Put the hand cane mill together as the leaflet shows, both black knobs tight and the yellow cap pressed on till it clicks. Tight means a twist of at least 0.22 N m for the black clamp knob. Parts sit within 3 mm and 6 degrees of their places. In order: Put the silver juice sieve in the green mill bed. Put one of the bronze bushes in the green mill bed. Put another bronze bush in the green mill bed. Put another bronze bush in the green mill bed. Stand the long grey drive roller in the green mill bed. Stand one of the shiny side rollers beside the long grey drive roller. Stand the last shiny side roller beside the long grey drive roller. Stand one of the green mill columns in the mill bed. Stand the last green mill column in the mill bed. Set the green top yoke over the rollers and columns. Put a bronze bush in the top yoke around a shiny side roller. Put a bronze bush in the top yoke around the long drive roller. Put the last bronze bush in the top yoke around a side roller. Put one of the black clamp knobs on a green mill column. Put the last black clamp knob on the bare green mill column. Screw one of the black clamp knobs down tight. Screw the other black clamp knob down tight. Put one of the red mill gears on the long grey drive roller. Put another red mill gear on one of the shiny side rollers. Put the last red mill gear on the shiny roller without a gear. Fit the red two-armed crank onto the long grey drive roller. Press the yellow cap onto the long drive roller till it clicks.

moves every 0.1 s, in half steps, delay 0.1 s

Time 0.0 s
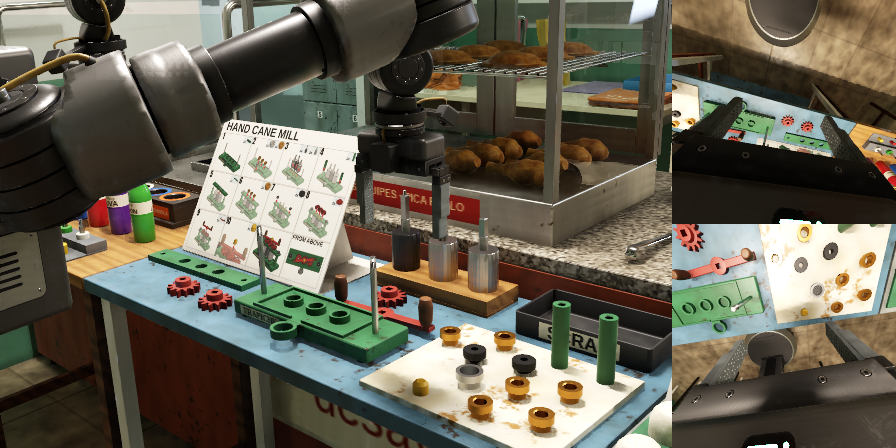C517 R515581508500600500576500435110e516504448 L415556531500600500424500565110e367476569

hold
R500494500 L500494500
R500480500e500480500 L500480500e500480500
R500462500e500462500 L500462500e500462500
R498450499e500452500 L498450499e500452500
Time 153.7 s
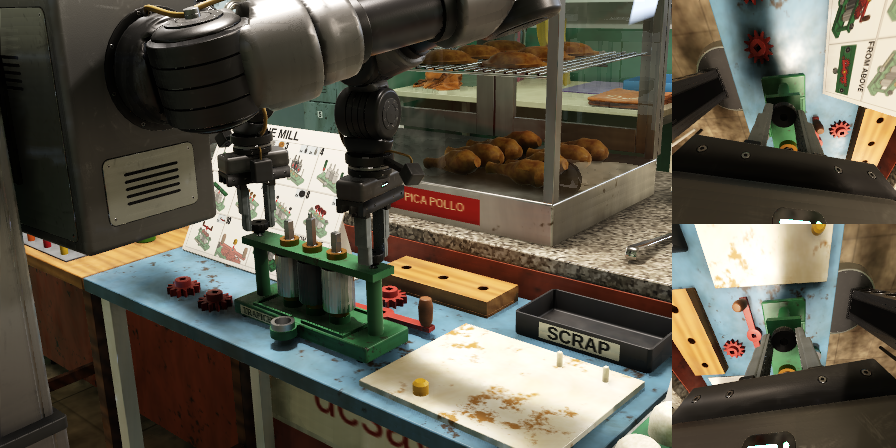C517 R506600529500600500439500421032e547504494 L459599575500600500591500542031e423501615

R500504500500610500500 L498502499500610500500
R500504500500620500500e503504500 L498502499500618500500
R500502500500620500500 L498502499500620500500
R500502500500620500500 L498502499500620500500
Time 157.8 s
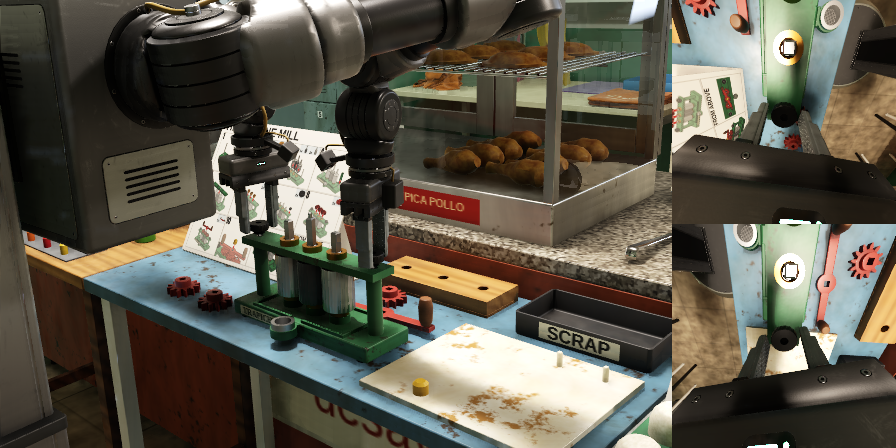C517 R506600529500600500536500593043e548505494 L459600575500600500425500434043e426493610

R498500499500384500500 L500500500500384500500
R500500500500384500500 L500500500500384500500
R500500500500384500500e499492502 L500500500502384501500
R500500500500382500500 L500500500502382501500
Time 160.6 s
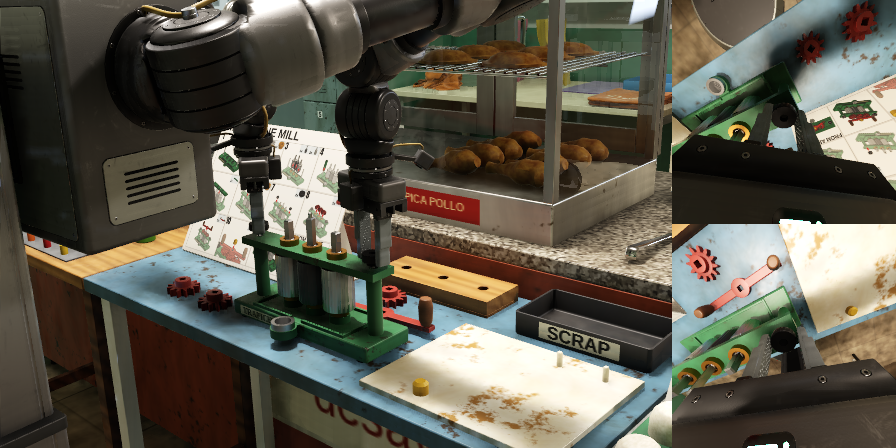C517 R506600529500600500554500416032e546500495 L459600575500600500491500600031e423506616

hold
R500500497500508500500 L500498500500508500500
R500500497500546500500 L500498500500546500500
R500500497500590500500 L500498500500590500500
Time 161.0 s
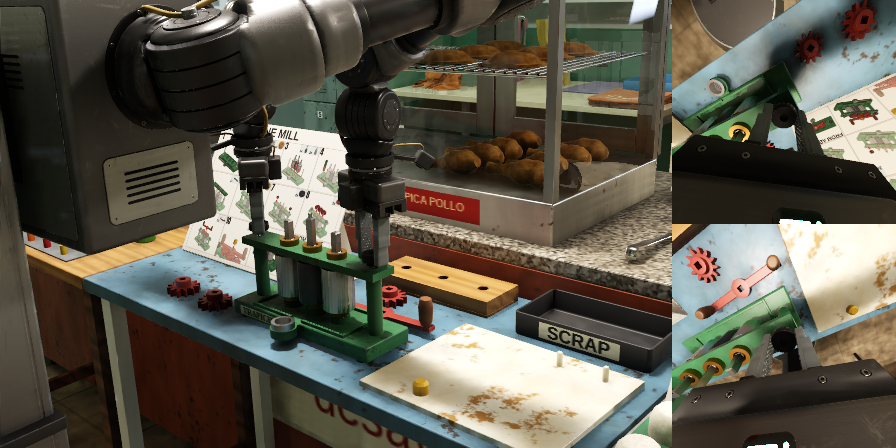C517 R506600529500600500550500413031e546500495 L459600575500600500495500600031e423506616

R500500497500616500500e500502500 L500498500500614500500e501484496
R498500499499620502500 L500498500500618500500
R498500499499622502500 L500498500500620500500
R498500499500620500500 L500498500500620500500e502484494
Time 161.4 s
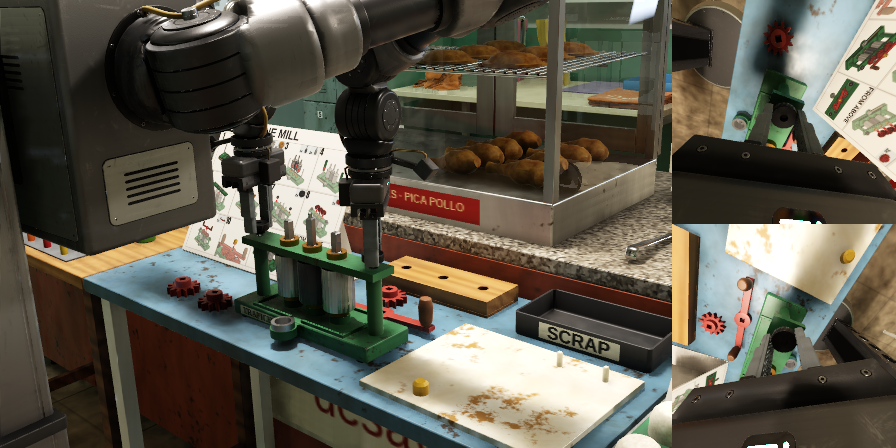C517 R506600529500600500475500403031e546500495 L459600575500600500567500575031e423503615

R500500500500620500500 L498498499500620500500
R500500500500618500500e500498500 L498498499500620500500
R500498500500620500500 L498498499500620500500
R500498500500620500500 L498498499500620500500e504484493
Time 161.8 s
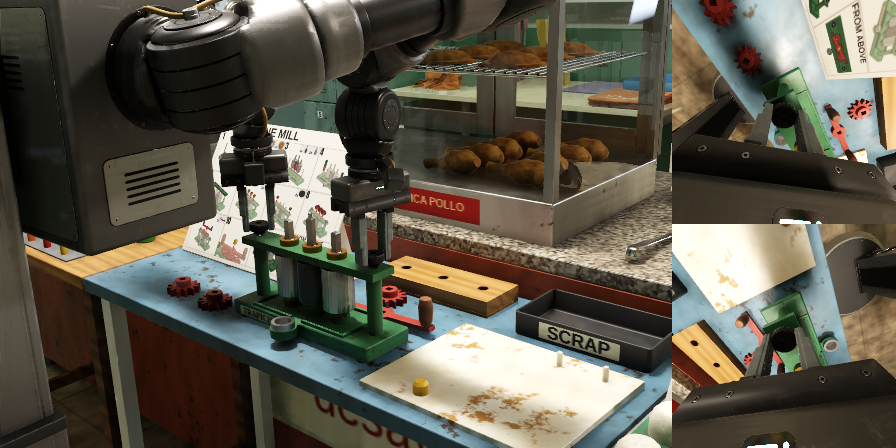C517 R506600529500600500411500454031e546502495 L459600575500600500600500500031e424501614

R500498500500620500500 L498498499499618502500
R500498500500620500500 L498498499500620500500
R501498498500620500500 L498498499500620500500e504486493
R501498498500620500500 L498498499500620500500
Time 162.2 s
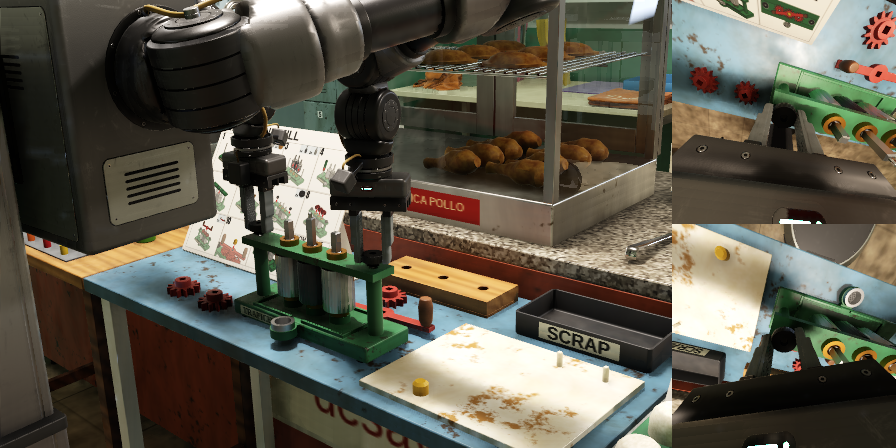C517 R506600529500600500406500535031e547503494 L459600575500600500567500426031e424499613

R501498498500620500500e503500497 L498498499500620500500
R501498498500620500500 L498498499500620500500
R501498498500618500500 L498498499500618500500e504480490
R501498498500618500500 L497498500502618501500
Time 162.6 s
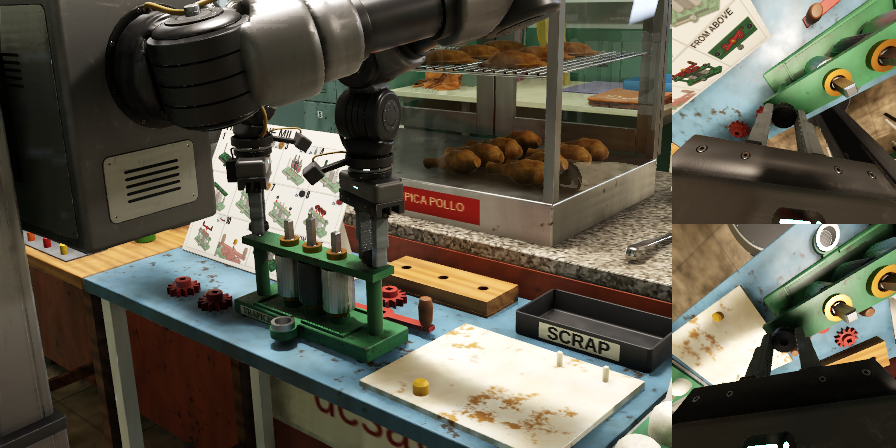C517 R506600529499600500463500593031e547504494 L459600575500600500490500400031e425496612

R501498498500620500500e497500500 L497498500502622501500
R501498498498620499500 L497496500500620500500
R501498498498622499500 L497496500500620500500
R501498498500620500500 L499496502500620500500e505482488
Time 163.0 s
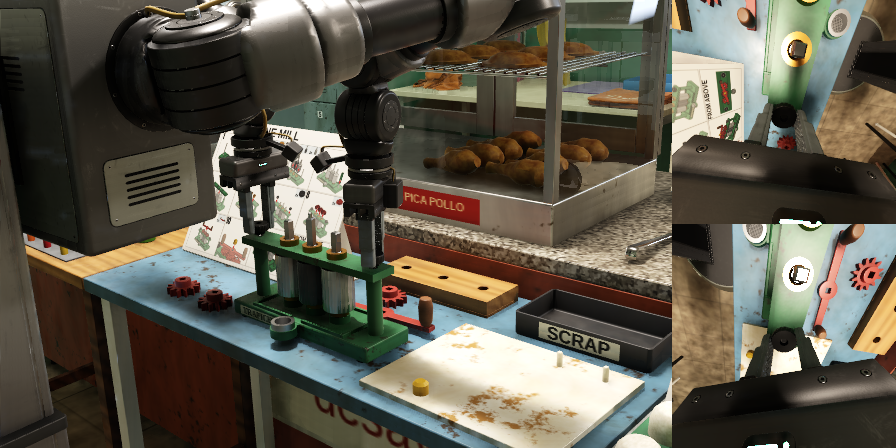C517 R506600529500600500544500590031e547505494 L459600574500600500419500441031e426493610

R501498498500618500500 L499496502500618500500
R501498498500618500500e501500498 L499496502500618500500
R501498498499620502500 L499496502500620500500
R501498498499612502500 L499496502500612500500
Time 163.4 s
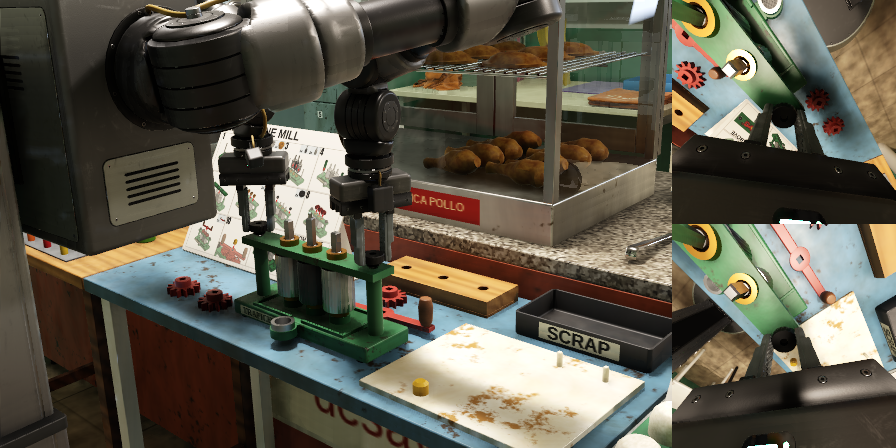C517 R506600529500600501596500528031e548506494 L459600574500600500402500520031e427490608

R500498497500574500500 L500496500500574500500
R500498497500532500500
L500496500500506500500
hold
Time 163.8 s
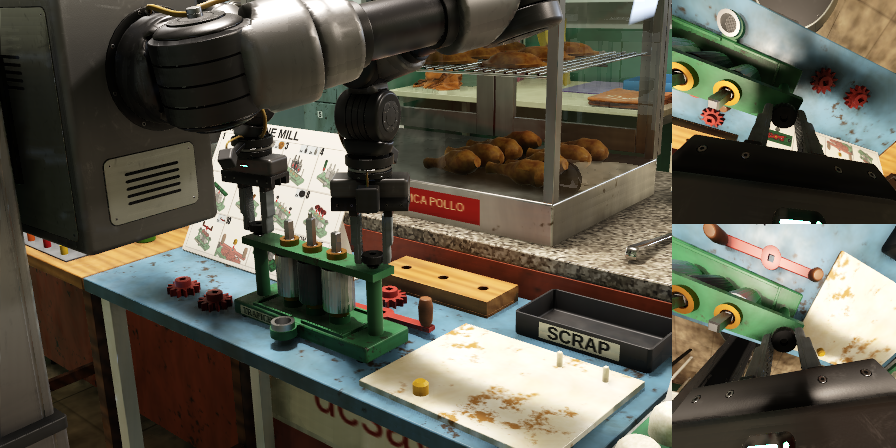C517 R506600529500600500599500484031e548507494 L459600574500600500419500559031e427489607

hold
R500498497500498500514 L500496500500500500515
R500498497500498500512 L500496500500500500512
hold
hold
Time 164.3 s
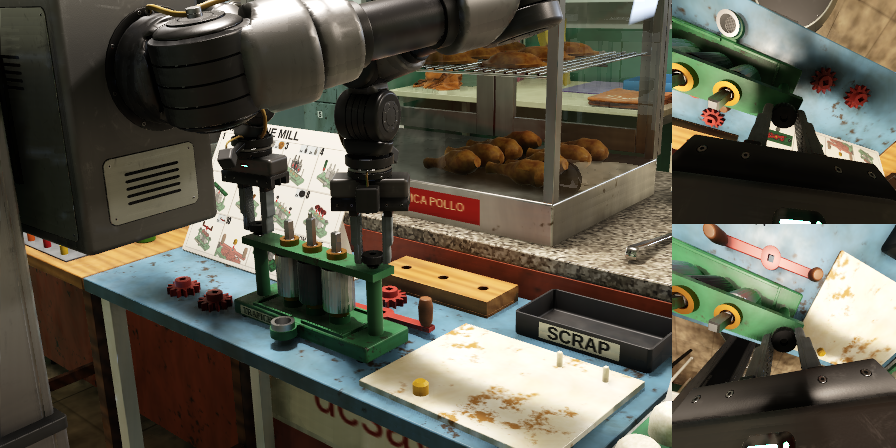C517 R506600529500600500599500484036e548507493 L459600575500600500419500559037e427489607

R500498500
hold
R500500500500492500500 L499502502500492500500
R500500500500478500500 L500502500500476500500
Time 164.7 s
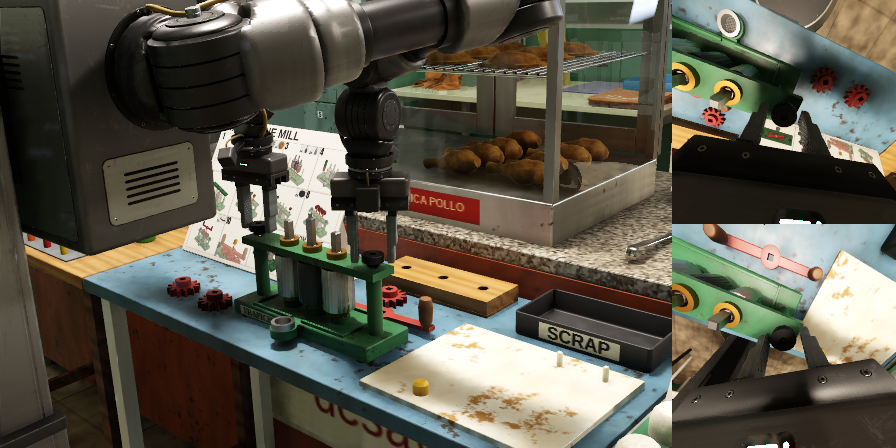C517 R506600529500600500599500485043e548507493 L459600574500600500419500559043e427488607

R500500500500450500500e497494503 L498502499500448500500e500502500
R500500500500416500500 L498500499501416498500
R500500500500392500500 L500500500501394498500
R498500499500384500500e499494502 L500500500500384500500
